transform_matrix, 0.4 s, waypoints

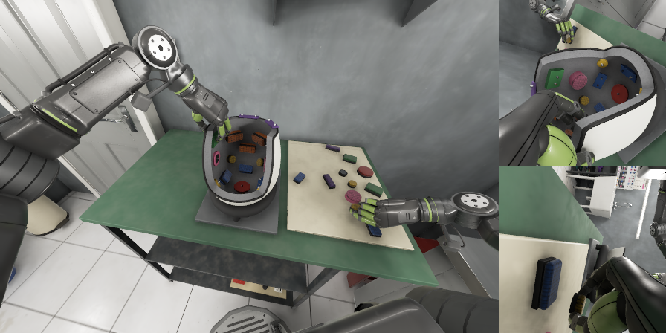R 308 -426 52, 79 19 -58, -23 97 0, 13, tips 15 28 124, 15 66 125, 7 45 63, -10 42 56, -22 41 51. L 534 -22 250, 42 2 -91, 46 86 22, 26, tips 10 -22 123, 25 -64 126, 3 -63 126, -10 -43 56, -22 -41 51. Base. Camera 103 -22 507, 71 -18 -68, -24 -97 0
right matrix: -0.560 -0.234 0.794 0.308 -0.132 0.972 0.193 -0.426 -0.818 0.004 -0.576 0.052; gripper: 0.013; thumb: 0.015 0.028 0.124; index: 0.015 0.066 0.125; middle: 0.007 0.045 0.063; ring: -0.010 0.042 0.056; little: -0.022 0.041 0.051
left matrix: -0.786 0.456 0.418 0.534 0.508 0.861 0.016 -0.022 -0.353 0.225 -0.908 0.250; gripper: 0.026; thumb: 0.010 -0.022 0.123; index: 0.025 -0.064 0.126; middle: 0.003 -0.063 0.126; ring: -0.010 -0.043 0.056; little: -0.022 -0.041 0.051
base: 0.000 0.000 0.000

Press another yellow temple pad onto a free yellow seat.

right matrix: -0.686 -0.341 0.643 0.312 -0.184 0.936 0.300 -0.363 -0.704 0.088 -0.705 0.090; gripper: 0.000; thumb: 0.017 0.044 0.120; index: 0.018 0.051 0.121; middle: 0.007 0.046 0.063; ring: -0.010 0.043 0.056; little: -0.021 0.042 0.051
left matrix: -0.782 0.462 0.418 0.533 0.515 0.857 0.017 -0.023 -0.350 0.228 -0.908 0.248; gripper: 0.011; thumb: 0.021 -0.076 0.094; index: 0.020 -0.040 0.116; middle: 0.005 -0.039 0.113; ring: -0.011 -0.042 0.056; little: -0.021 -0.041 0.052
